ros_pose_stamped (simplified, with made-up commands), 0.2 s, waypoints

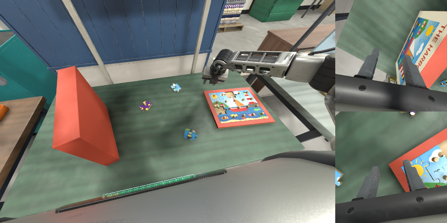R 556 -348 99, 37 -17 -91, -41 -91 0, 44. L 411 399 347, 0 1 -100, 38 -92 0, 44. Base. Head -11 56. Camera 110 -14 544, 55 -11 -83, -19 -98 0
right_pose: {position: {x: 0.5558, y: -0.3482, z: 0.0987}, orientation: {x: 0.956, y: -0.207, z: 0.205, w: 0.045}}
right_gripper: {position: 0.0444}
left_pose: {position: {x: 0.4105, y: 0.3986, z: 0.3474}, orientation: {x: -0.981, y: -0.195, z: -0.001, w: 0.003}}
left_gripper: {position: 0.0442}
base: {forward: 0.0000, left: 0.0000, turn_left: 0.000}
head: {pan: -0.193, tilt: 0.979}

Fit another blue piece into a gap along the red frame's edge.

right_pose: {position: {x: 0.5827, y: -0.2885, z: 0.0937}, orientation: {x: 0.958, y: -0.195, z: 0.205, w: 0.038}}
left_pose: {position: {x: 0.4104, y: 0.3987, z: 0.3470}, orientation: {x: -0.981, y: -0.195, z: -0.001, w: 0.002}}
head: {pan: -0.190, tilt: 0.978}
